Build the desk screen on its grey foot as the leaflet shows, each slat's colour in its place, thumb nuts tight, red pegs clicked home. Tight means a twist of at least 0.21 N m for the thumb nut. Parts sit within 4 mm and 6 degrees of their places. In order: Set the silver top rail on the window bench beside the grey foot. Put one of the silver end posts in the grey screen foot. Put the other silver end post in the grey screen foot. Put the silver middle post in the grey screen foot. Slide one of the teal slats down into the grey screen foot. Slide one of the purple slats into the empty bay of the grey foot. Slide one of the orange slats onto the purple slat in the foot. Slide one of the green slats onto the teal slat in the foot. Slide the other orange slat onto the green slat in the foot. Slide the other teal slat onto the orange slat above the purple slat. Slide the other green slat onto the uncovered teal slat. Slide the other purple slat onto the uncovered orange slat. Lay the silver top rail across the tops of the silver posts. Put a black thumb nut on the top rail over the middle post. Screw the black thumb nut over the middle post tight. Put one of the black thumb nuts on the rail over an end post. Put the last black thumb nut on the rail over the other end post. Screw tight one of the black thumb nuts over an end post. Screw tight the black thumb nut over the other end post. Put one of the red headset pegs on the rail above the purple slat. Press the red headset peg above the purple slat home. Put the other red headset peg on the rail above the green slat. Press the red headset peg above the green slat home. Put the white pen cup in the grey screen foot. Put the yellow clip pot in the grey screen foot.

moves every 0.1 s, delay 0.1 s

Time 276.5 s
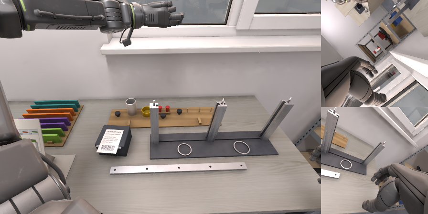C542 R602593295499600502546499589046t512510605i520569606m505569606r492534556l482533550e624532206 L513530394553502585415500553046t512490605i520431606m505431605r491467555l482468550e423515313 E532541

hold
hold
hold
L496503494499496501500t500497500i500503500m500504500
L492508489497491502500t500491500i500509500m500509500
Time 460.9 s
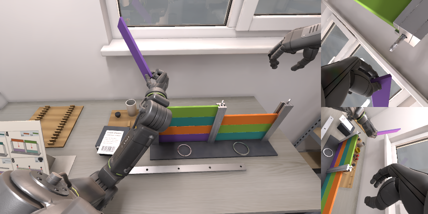C542 R586549343526590536416502554028t512519604i520560605m506559605r491533555l482533550e608536250 L497572370444490583417499444003t513467604i518452605m505453605r492464548l482465543e458625294 E532541

R499499499 L567490476499525500500
L566491475498525499500
L565493473498525499500
L565494471497526499500
L564496469496527499500e516489516
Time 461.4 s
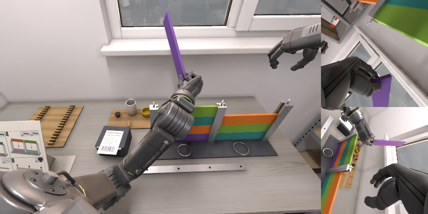C542 R586549343526590536416502554028t512519604i520560605m506559605r491533555l482533550e608536250 L526568361475492596403499475003t513467604i518452605m505453605r492464548l482465543e467623297 E532541

L563497467494528500500e513486521
L561500465493529500500e512486520
L559502463492530501500t503463477m499521487
L557504460490530501500e511484519
L554506459489530503500e508480524
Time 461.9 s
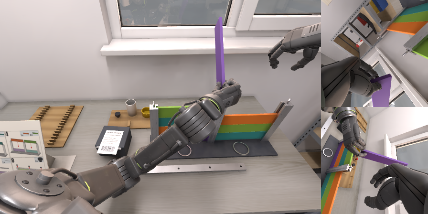C542 R586548343526590536416502554028t512519604i520560605m506559605r491533555l482533550e608536250 L553567347514499599401499514003t513467604i518452605m505453605r492464548l482465543e474618303 E532541

L546508460489529504500
L537509464490526504500
L526507471492520503500
L518505479494515502500
L510503487
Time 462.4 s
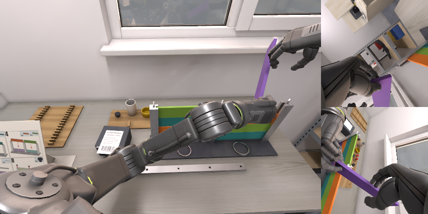C542 R586548343526590536416502554028t512519604i520560605m506559605r491533555l482533550e608536250 L573571331549514586413499549003t512468604i518453604m505452605r492464548l482465543e478612310 E532541

L505501494498504501500
hold
hold
L499499499
hold
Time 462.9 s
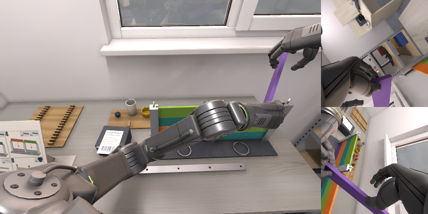C542 R586548343526590536416502554028t512519604i520560605m506559605r491533555l482533550e608536250 L576572328555518582417499556003t512468604i518453604m505452605r492464548l482465543e479611311 E532541

hold
hold
R498499499 L498500500
hold
hold
Li498518491m498522486
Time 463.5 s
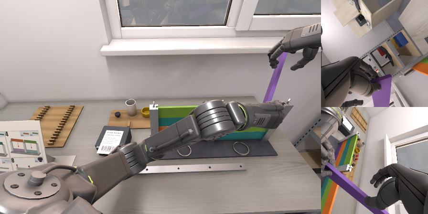C542 R586548343526590536416502554028t512519604i520560605m506559605r491533555l482533550e608536250 L576572328555518582417499556003t512468604i518453604m505452605r492464548l482465543e478611311 E532541

R499500499
hold
hold
R502507501500499503500
R506514503501499505500
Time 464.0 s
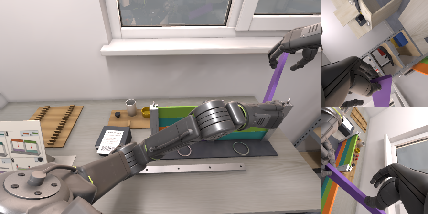C542 R585549343526590536416502554028t512519604i520560605m506559605r491533555l482533550e608536250 L576572328555518582417499556003t512468604i519453604m506452606r492464548l482465543e478611311 E532541

R508521506501498506500
R508522507502499505500
R505520507
R503517506
R501511503
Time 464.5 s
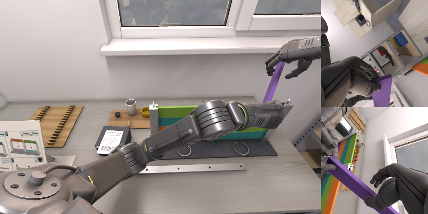C542 R588557346519591538415495553028t512519604i520560605m506559605r491533555l482533550e609542250 L576572328555518582417499556003t512468604i519453604m506452606r492464548l482465543e478611311 E532541

R500506501
Li497517492m498522485
hold
hold
Rt500503500i500499500m499498500 Li496514494
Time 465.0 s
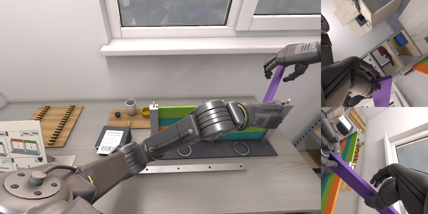C542 R589559347519591538415495553028t512519604i520560605m506559605r491533555l482533550e610544251 L576572328555518582417499556002t511468604i521454604m505452606r492464548l482465543e478611311 E532541

R499500499t500505500i500496500m499496500 Lt507463476i496512494
hold
Rt500505500i500496500m500496500
Rt500504500i500496500m500496500
Rt500504500i500496500m500496500
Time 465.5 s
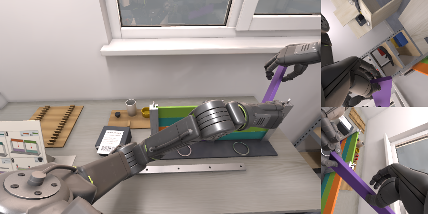C542 R589559347519591538415495553019t512523605i520556605m505555605r491533555l482533550e610544251 L576572328555518582417499556002t510468604i523454604m505452606r492464548l482465543e478611311 E532541

Rt500499500i500496500m500496500
Rt500498500i500496500m500496500 Lt508463476m498524484
Ri500496501m500496501
Ri500496500m500496500
Ri500495500m500495500
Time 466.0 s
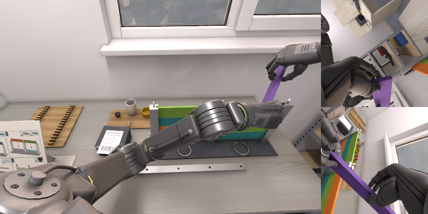C542 R589559347519591538415495553014t512523605i520550606m505549605r491533555l482533550e610544251 L576572328555518582417499556002t511468604i523454604m506452606r492464548l482465543e478611311 E532541

Ri500494500m500495500 Lt509463476i494513493
Ri500495500m500495500
Rt500504499i500499499m500499499 Li495515493m498524483
Rt501510498i499497498m500498498r500501499l501500499 Li497517492
R500499499t502516496i499495497m500495497r500500498l501500498 Li498519491m498523484
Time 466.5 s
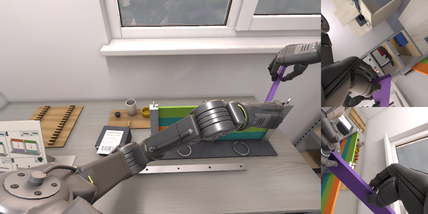C542 R589559347519591538415495553008t512524604i520545605m505544605r491533555l482533550e610544251 L576572328555518582417499556003t512468604i516452604m505453605r492464548l482465543e478611311 E532541

Rt502518494i498491496m499492495r500500497 Li500520490m499522486
Rt501515495m499491495l501500498
Rt501516495i497490496m499491495r500500498l501500498 Lt503479491i499510496m499512494
Rr500500498 Lt499500500i498500500m500500499
Rm500491496r500500498l500500498 L499500499t500501500i499499500m500499500
Rr500500498l500500498 Lt500501500i498498500m501498500
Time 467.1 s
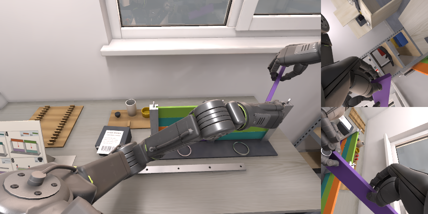C542 R589559347519591538415495553004t513527604i519545605m504544604r492533552l483533547e610544251 L576572328555518582417499556004t513470605i519453605m504453605r492464548l482465543e478611311 E532541

Lt500500499i499497500m500498500
Rt501517494r500500498l500500498 Lt500501499i499497500m500498500
L497498496t500506499i500494500m500495499r500500501l500500501
L493497490t500505500i502496500m500496500r500500503l500502504
L488495482500500499500r500501504l500501503
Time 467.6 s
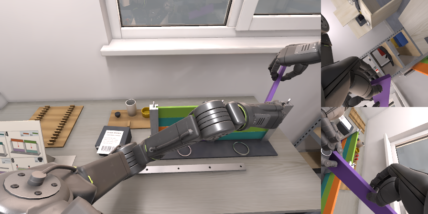C542 R589559347519591538415495553004t512527604i518544605m505543605r492533549l482533544e610544251 L576572328555518582417499556011t513472604i517448605m505449605r492464548l482465543e478611311 E532541

Ri499492497r500501499l500501499 L484495476t500501501i502500501m501499501r500503504
R498500499500502501500 L479493477500501499500r500502503l501501503
R498501500500506503500 L472491484499502500500r500501504
R498503501501512506500e504500495 L466488502499504501500e474495512
R497504501501519510500 L462487525498507502500l500500502e460486521
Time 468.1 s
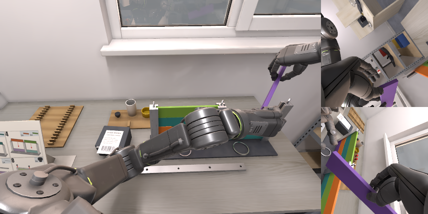C542 R589560347519591538417494555004t512527604i519544605m505543605r492534548l482534543e610544251 L569570320556517581417500556018t513476605i520446606m506446606r492466553l482467548e475613310 E532541

R497505501502523513500r500501499l500501500 L461487546498509502500e448478527
R496506502502526514500 L462487558497509502500e444472528
R497506502502528515500 L463487563497509502500e446469524
R497506502502528515500 L464487564497509502500e454468519
R498506501503528516500r499501500 L465487563497509502500e463470515
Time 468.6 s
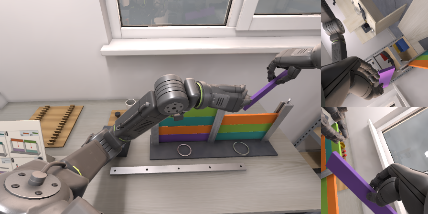C542 R588562348514593534440481578004t512527604i519544605m505543605r492535547l482535543e613544246 L554565337564522574425499566018t513476605i520446606m506446606r492466555l482467550e456604319 E532541

R497507501503528516500 L465487563497509502500e474473513
R502512508502526514500 L466487563498509502500e485476512
R509521518502522512500 L465487562498509502500
R513530525501516508500 L467487557498509502500
R514535524501510505500 L470488550498508502500
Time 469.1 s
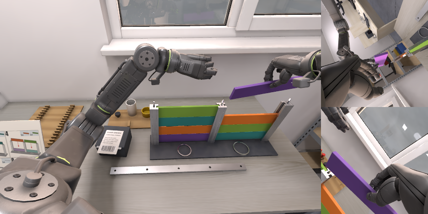C542 R588567351508594533479469593004t512527604i519544605m505543605r491536547l481535543e614544245 L540561364572527564434500575018t513476605i520446606m506446606r492466555l482467550e445593325 E532541

R510534516501505502500 L476490539499507501500
R506529507 L482492527499505501500e501480509
R502520501 L488495516e497483506
L493496507
L497498502
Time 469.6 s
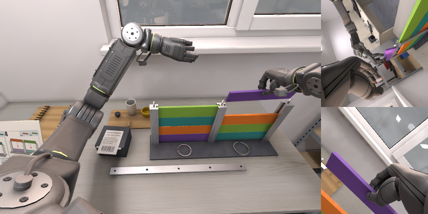C542 R592580358506594533489468594004t512527604i519544605m505543605r491536547l481535543e612551249 L530557380578529555442500582018t513476605i520446606m506446606r492466555l482467550e446584329 E532541

R500500498
Rt500517494i499492497
hold
hold
hold
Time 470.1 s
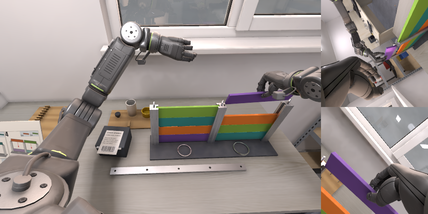C542 R592581358506594533489468594004t512527604i519544605m505543605r491536547l481535543e612552249 L530557381578530555442500581018t513476605i520446606m506446606r492466555l482467550e445583329 E532541

R500498498
R501498498 L501499498
hold
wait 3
R499499498498501501500
R499498499496502502500
